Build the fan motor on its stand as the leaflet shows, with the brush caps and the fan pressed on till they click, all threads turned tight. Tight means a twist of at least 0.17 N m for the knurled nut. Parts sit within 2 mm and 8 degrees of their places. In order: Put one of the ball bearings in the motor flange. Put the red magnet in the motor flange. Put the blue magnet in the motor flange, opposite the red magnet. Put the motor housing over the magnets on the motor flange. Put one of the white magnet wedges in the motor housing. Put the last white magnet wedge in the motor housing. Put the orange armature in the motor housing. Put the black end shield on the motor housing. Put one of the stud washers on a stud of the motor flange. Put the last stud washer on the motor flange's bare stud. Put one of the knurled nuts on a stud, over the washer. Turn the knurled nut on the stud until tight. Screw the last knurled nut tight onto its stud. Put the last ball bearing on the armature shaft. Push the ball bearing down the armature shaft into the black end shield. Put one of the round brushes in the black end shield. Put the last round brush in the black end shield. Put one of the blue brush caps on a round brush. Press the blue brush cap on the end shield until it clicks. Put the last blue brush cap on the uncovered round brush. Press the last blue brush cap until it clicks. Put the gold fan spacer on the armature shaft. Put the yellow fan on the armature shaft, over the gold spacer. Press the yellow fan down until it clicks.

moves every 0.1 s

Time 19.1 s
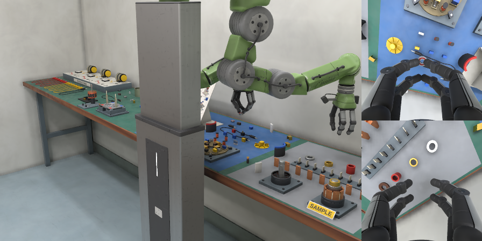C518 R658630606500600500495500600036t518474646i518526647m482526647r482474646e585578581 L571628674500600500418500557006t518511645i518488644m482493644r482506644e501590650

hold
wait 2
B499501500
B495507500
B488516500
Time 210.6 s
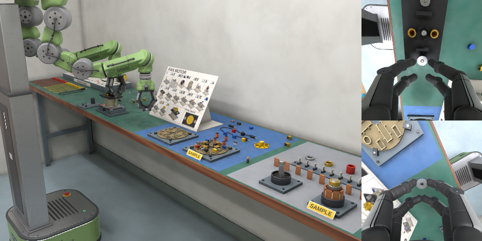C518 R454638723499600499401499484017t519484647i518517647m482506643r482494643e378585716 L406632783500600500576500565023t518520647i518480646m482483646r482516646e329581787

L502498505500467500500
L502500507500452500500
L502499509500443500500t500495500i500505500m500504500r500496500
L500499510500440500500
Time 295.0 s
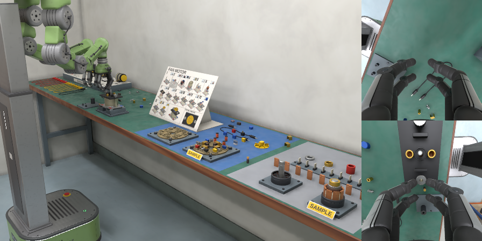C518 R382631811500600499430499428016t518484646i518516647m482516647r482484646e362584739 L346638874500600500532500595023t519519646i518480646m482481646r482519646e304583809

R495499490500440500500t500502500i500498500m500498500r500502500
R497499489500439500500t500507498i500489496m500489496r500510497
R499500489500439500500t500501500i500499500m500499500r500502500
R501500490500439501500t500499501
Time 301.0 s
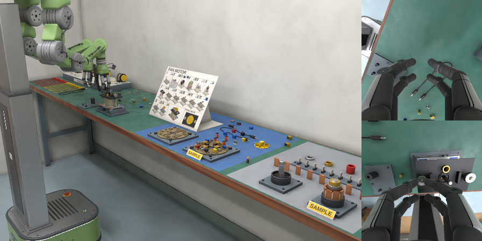C518 R382631805501600500561500421011t519486647i518513646m482513647r482486647e360579731 L346638873500600500532500595023t519519646i518480646m482481646r482519646e304583809

R506500494500452500500
R504501496500465500500
R502504498500480500500
R500506499500495500500
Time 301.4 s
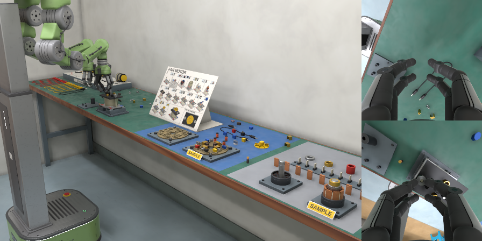C518 R384632803500600500596500473012t519486647i518514646m482514647r482486647e360577730 L346638873500600500532500595023t519519646i518480646m482481646r482519646e304583809

R498505500500511500500
R496504501500526500500i500501501
R494504502500542500500t499500500
R492503503500554501500
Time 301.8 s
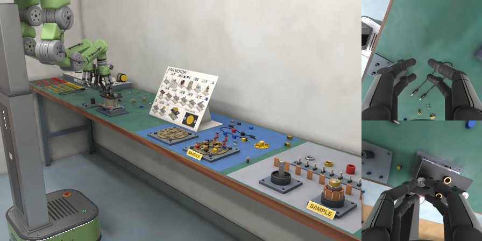C518 R383633804502600501583499444012t519486647i518513646m482514647r482486647e360579731 L346638873500600500532500595023t519519646i518480646m482481646r482519646e304583809

R492503505500560501500i500502502
R494504506499562501500
R495504507499562501500
R497504508500562501500i500502502
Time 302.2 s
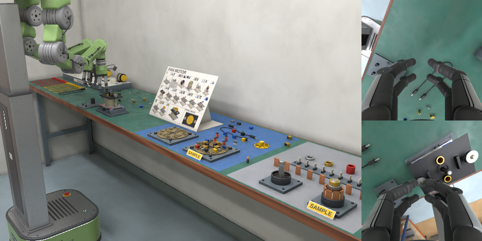C518 R382633807502600500522500402012t518486647i518513646m482514647r482486647e360583734 L346638873500600500532500595023t519519646i518480646m482481646r482519646e304583809

R500504508500562501500
R502504508500562501500
R504504507500562501500
R505504506501562501500i500502502
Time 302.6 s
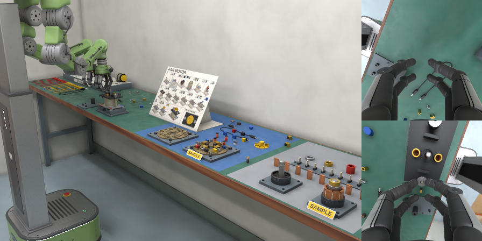C518 R382633810501600499439500421012t518486647i518514646m482514647r482486647e362586739 L346638873500600500532500595023t519519646i518480646m482481646r482519646e304583809

R507504504501562501500
R508504502501562500500
R509504499500562500500t501501500
R509504497500562500500
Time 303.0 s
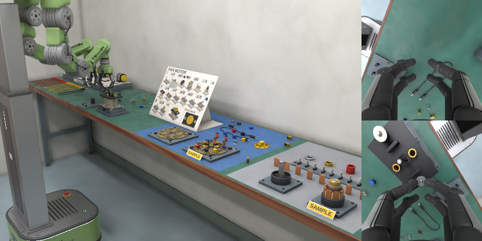C518 R386633812500600499400500508012t518485647i518513646m482514647r482486647e364590742 L346638873500600500532500595023t519519646i518480646m482481646r482519646e304583809

R509504496501562500500i500504503
R508504493501562500500
R506504491500563500500t500501499
R504503490500561500500
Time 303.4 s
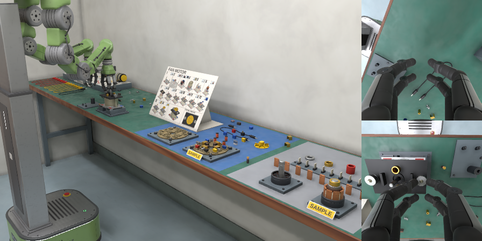C518 R389633811499600500434499575015t519486647i518517649m482514647r482486647e365593741 L346638874500600500532500595023t519519646i518480646m482481646r482519646e304583809

R501502491500550500500i500499499
R500501493500536500500t500499500i500501499m500503500r500498500
R499498496500521500500t500498500i500500498
R499494499500507500500
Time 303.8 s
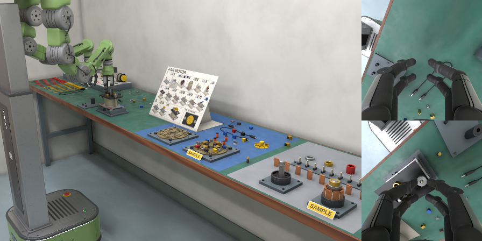C518 R390633808499600500493500600018t518484646i518518648m482515647r482485647e365596740 L346638873500600500532500595023t519519646i518480646m482481646r482519646e304583809

R499494501500490500500i500499499
R499497503500475500500i500499499
R497499505500459500500t500500501
R496499506501447500500
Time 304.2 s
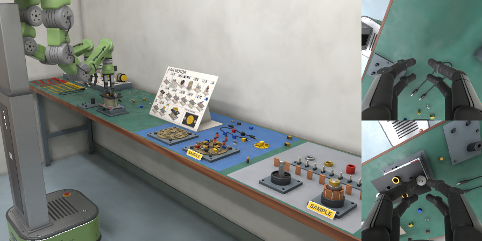C518 R390632810499600500461500592017t518484646i518517647m482516647r482484647e365594741 L346638874500600500532500595023t519519646i518480646m482481646r482519646e304583809

R494499506501441500500
R492500505500439500500
R491500503500439500500
R491499501501440500500
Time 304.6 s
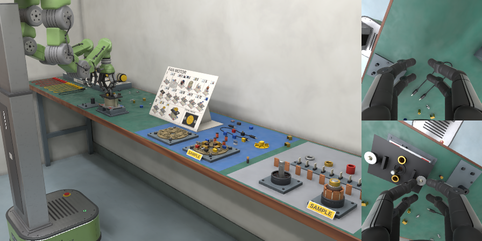C518 R387632812499600499404500530017t518484647i518516646m482516647r482484647e364590742 L346638874500600500532500595023t519519646i518480646m482481646r482519646e304583809

R490499499501440500500
R490499497500439500500
R491499495500439500500
R492500493500439500500
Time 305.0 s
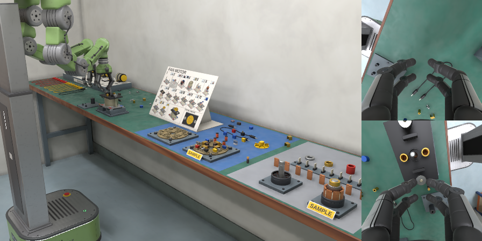C518 R383632811500600499416499445017t518484647i518516646m482516647r482484647e362587740 L346638874500600500532500595023t519519646i518480646m482481646r482519646e304583809

R494500492500440500500
R495500491500440500500t500502500i500498500m500498500r500502500
R497499490501440500500t500507497i500492497m500491497r500509497
R499499489501439500500t500502500i500499500m500498500r500502500
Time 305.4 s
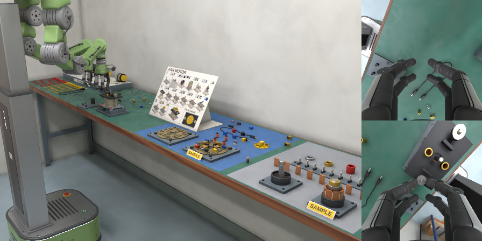C518 R381632808501600499488500401012t518486646i518514646m482514646r482487646e360584735 L346638874500600500532500595023t519519646i518480646m482481646r482519646e304583809

R502499489500439500500i500500501
R503500490500439500500r500497501
R505500491500439500500t500499500
R506500493500442500500
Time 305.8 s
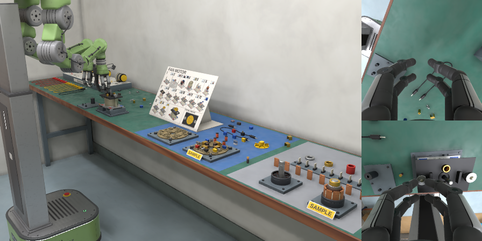C518 R382632805501600500561500421012t518486647i518514647m482514646r482487646e360580731 L346638873500600500532500595023t519519646i518480646m482481646r482519646e304583809

R506499495500452500500
R505500496500464500500
R503499498500480500500
hold
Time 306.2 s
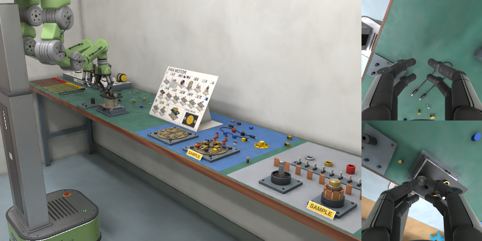C518 R384632803500600500596500472012t518486647i518514647m482514647r482486646e360578730 L346638874500600500532500595023t519519646i518480646m482481646r482519646e304583809

hold
hold
hold
R499504498
R499507498500502500500
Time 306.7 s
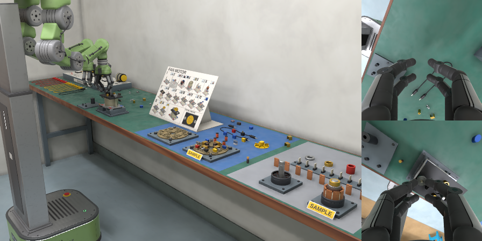C518 R384632803500600500597500474012t518486647i518514647m482514647r482486646e360578730 L346638874500600500532500595023t519519646i518480646m482481646r482519646e304583809

R498506499500512500500
R495504501500525500500
R493504502500542500500i500501501
R492504504500554501500
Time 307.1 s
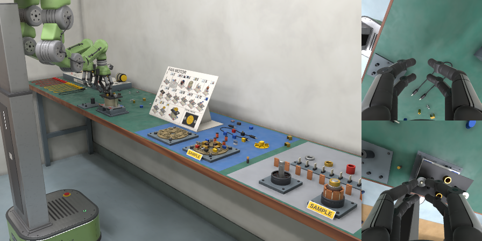C518 R383633804501600501583499444012t518486647i518514646m482514647r482486646e360580730 L346638873500600500532500595023t519519646i518480646m482481646r482519646e304583809

R493504505499560501500
R494503506499561501500
R496503507500562501500
R497504508500562501500i500501502
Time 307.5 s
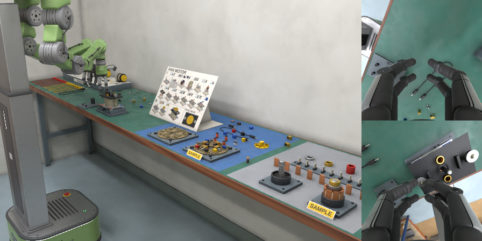C518 R381633807502600500510500401012t518486647i518514646m482514647r482486646e360584734 L346638873500600500532500595023t519519646i518480646m482481646r482519646e304583809

R500504508500562501500t500501500
R502504508500561501500
R504504507500561501500
R506504506501562501500
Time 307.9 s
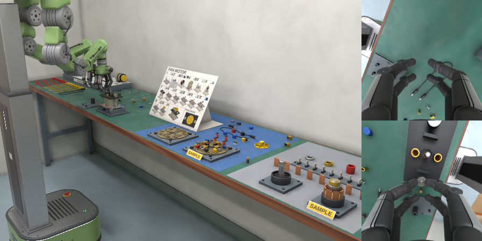C518 R382633810501600499438500421012t519486647i518514646m482514647r482486646e362587739 L346638873500600500532500595023t519519646i518480646m482481646r482519646e304583809

R507504504501562501500
R508504502500561500500i500502502
R509504500500561500500
R510504498501562500500
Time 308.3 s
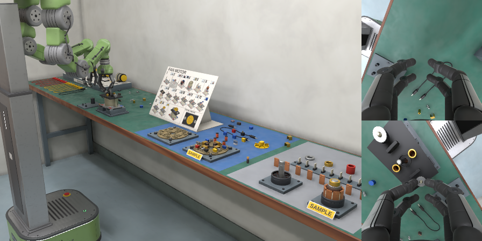C518 R386633812500600499400500508012t518486647i518514647m482514647r482486646e364590742 L346638873500600500532500595023t519519646i518480646m482481646r482519646e304583809

R509503495501562500500i500502502
R507502493501562500500
R505502491500562500500i500498500
R504502490500560500500i500497499
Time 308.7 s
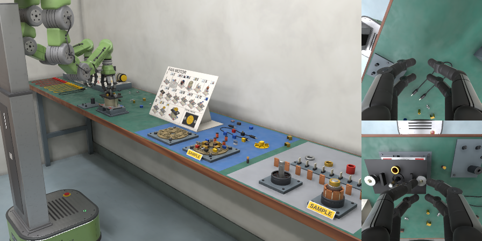C518 R389633810499600500443500582016t518485647i518517649m482514647r482486646e365594741 L346638873500600500532500595023t519519646i518480646m482481646r482519646e304583809

R502502491500550500500
R500502493501536500500t500499500i500499498m500502500r500498500
R499498496501520500500
R499495498500506500500i500499498m500502500r500498500
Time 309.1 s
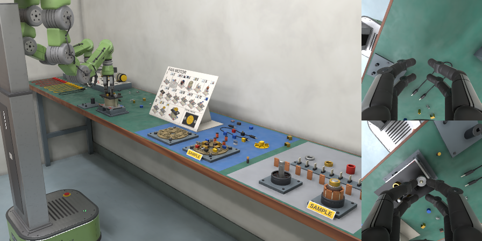C518 R390633808499600501493499600016t518485646i518517647m482515647r482485646e365596740 L346638873500600500532500595023t519519646i518480646m482481646r482519646e304583809

R499495501500490500500t501499500
R499497503500475500500
R498499505500459500500
R496499506500447500500
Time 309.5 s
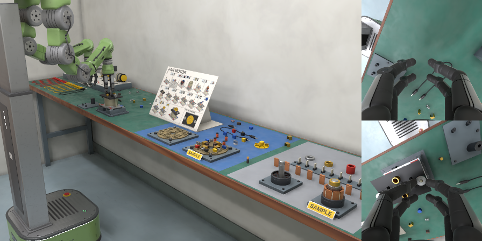C518 R390632810499600500461500592016t519484647i518516646m482516647r482484646e365594741 L346638874500600500532500595023t519519646i518480646m482481646r482519646e304583809

R494499506500441500500
R492499505500439500500
R491499503501439500500
R491500501501439500500
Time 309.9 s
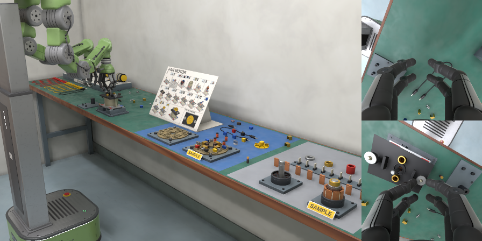C518 R387632812499600499408500540016t519484647i518516646m482516647r482484646e364591742 L346638874500600500532500595023t519519646i518480646m482481646r482519646e304583809

R491499499500440500500
R491499497500440500500
R491499495500439500500
R492500493500439500500
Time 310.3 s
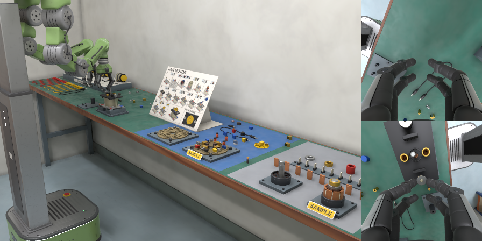C518 R383632811500600499416499445016t519484647i518516646m482516647r482484646e362588740 L346638874500600500532500595023t519519646i518480646m482481646r482519646e304583809

R493500492500440500500
R495500491500440500500t499502500i500498500m500498500r500502500
R497499490500439500500t499508497i500490496m500489496r500511496
R499499489500439500500t500502500i500499500m500498500r500502500
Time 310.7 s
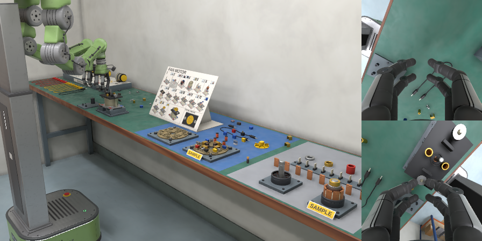C518 R381632808501600499489499401010t518487646i518513645m482513646r482487646e361585736 L346638874500600500532500595023t519519646i518480646m482481646r482519646e304583809

R501500489500439500500t500508497i500489496m500488495r500512495
R503500490500440501500t500497502i500504502m500504502r500496502
R505499491500440501500
R507499492500441500500
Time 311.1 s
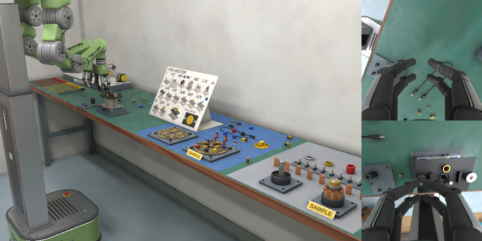C518 R382632805501600500561499421005t518489646i518510645m482509645r482491645e360581731 L346638873500600500532500595023t519519646i518480646m482481646r482519646e304583809

R506500495500451500500
R505500497500465500500
R502504498501481500500
R500507498501495500500
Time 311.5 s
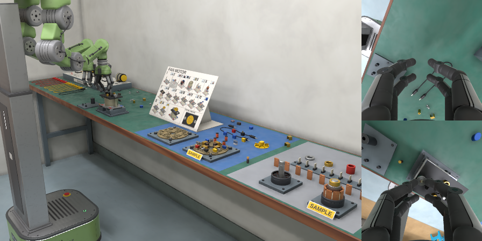C518 R384632803500600500596500472012t518486647i518514646m482514647r482486647e360579730 L346638873500600500532500595023t519519646i518480646m482481646r482519646e304583809

R498505499500511500500
R495504500499526500500
R493504502499542500500t500500499
R493504504500554501500i500501502
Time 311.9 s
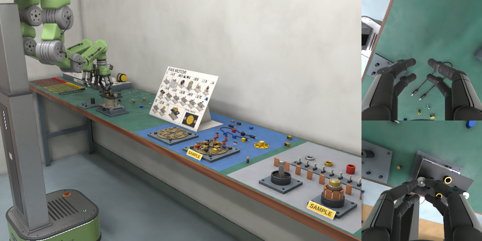C518 R383633804501600501588499452012t518486647i518514646m482514647r482486647e360581731 L346638873500600500532500595023t519519646i518480646m482481646r482519646e304583809

R493504505500561501500
R493504506499562501500
R495504507499562501500
R497504508500562501500
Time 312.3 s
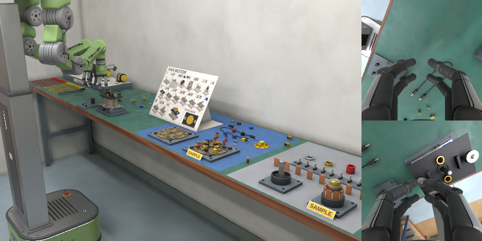C518 R381633807502600500511499401012t518486646i518513646m482514647r482486647e360584734 L346638873500600500532500595023t519519646i518480646m482481646r482519646e304583809

R499504508500562501500i500502502
R501504508500562501500
R504504507501562501500
R506504506501562501500
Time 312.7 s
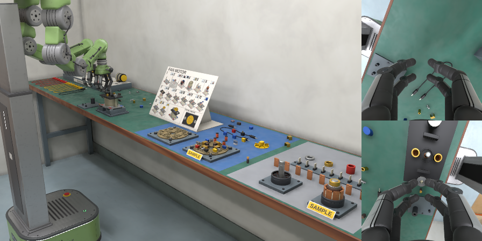C518 R382633811501600499430500428012t518486646i518514646m482514647r482486647e362588739 L346638873500600500532500595023t519519646i518480646m482481646r482519646e304583809

R508504504501562501500i500502503
R508504502500562501500
R509504500500562500500t500500501i500503503
R510505498500562500500
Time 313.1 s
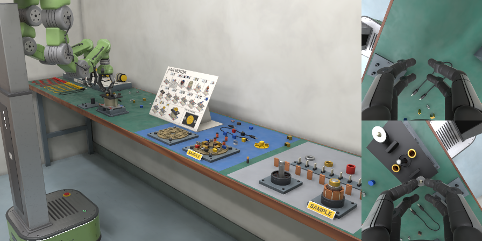C518 R386633812499600499400499508011t518485646i518512646m482514647r482486647e364591742 L346638873500600500532500595023t519519646i518480646m482481646r482519646e304583809

R509505495501562499500t500501500
R508505493501562499500i500505502
R507505491500562500500
R506505490500560500500i500506503
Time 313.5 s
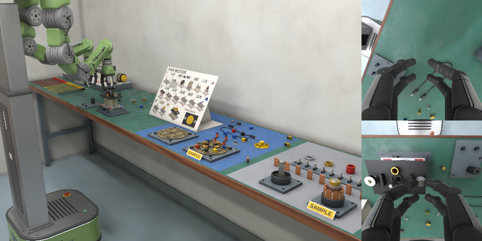C518 R389633810499600500443499582011t518486647i518512646m482514647r482486647e365594742 L346638873500600500532500595023t519519646i518480646m482481646r482519646e304583809

R503504491500550499500t501501500i500506503
R501504492500537499500
R501504495500521500500i500507503
hold
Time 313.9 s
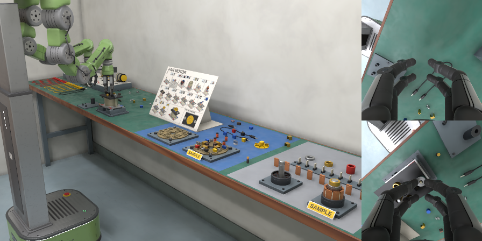C518 R390633808499600501493499600011t519486646i518513646m482514647r482486647e365597740 L346638873500600500532500595023t519519646i518480646m482481646r482519646e304583809

R500504498499502499500
hold
Rt499500501i500497498
Ri500496498
Ri500496498
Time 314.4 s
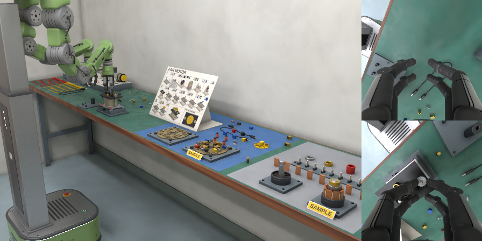C518 R390633808499600500494500600014t519487646i518516647m482514647r482486647e365597740 L346638873500600500532500595023t519519646i518480646m482481646r482519646e304583809

Rt499497501i500499499m500502500r500497500
R500499499t499496501
R500496499500499500500i500500499m500502500r500498500
R499496500500490500500t500497501
R499497502500478500500
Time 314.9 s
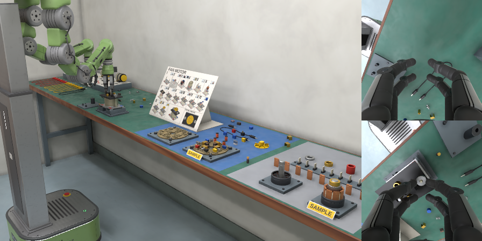C518 R390633808499600500488500599017t518483647i518516646m482516647r482484647e365596740 L346638874500600500532500595023t519519646i518480646m482481646r482519646e304583809

R498498504501464500500t501500499
R496499505501453500500t500501499
R494499506500447500500
R494499505500446500500t500503500i500498500m500498500r500502500
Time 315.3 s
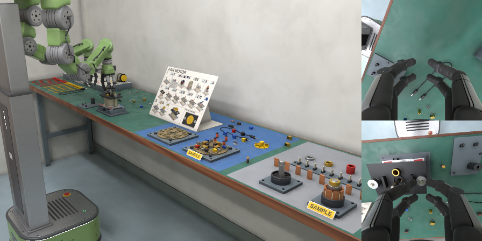C518 R389632811499600500432500573017t518483647i518516646m482516647r482484647e365593742 L346638873500600500532500595023t519519646i518480646m482481646r482519646e304583809

R493499504500447500500t500507497i500491496m500489496r500510496
R492500502501447500500t500502500i500499500m500498500r500502500
R491500500501446500500t500507498i500490497m500489496r500510496
R491499499500446500500t500514494i500480491m500480490r500520490
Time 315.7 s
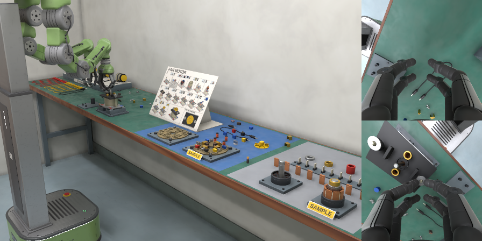C518 R385632812499600499400499504007t518489645i518511645m482510645r482490645e363590742 L346638874500600500532500595023t519519646i518480646m482481646r482519646e304583809

R492499497500446500500t500497501i500503501m500504501r500496501
R493499496500448500500i500509504r500492504
R494500496501457500500m500508503
R495500496501469500500
